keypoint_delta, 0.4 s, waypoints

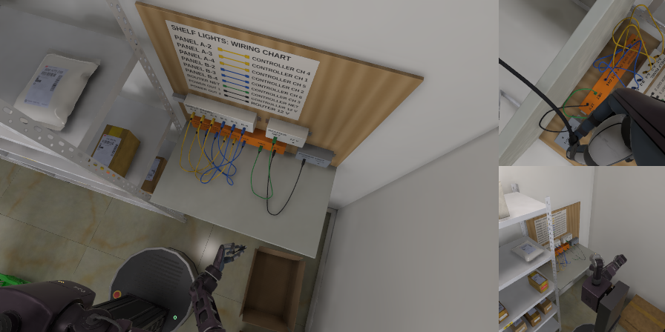R -26 1052 29, 94 20 28, -30 8 95, 1, tips 11 28 105, 14 48 107, 5 37 55, -8 35 49, -18 34 45. Base. Camera 1977, 1 94 33, 100 -1 0

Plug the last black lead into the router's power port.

R500500500499500504501499496t501510498i501490497m500500499r500500500l500500500 B500500500
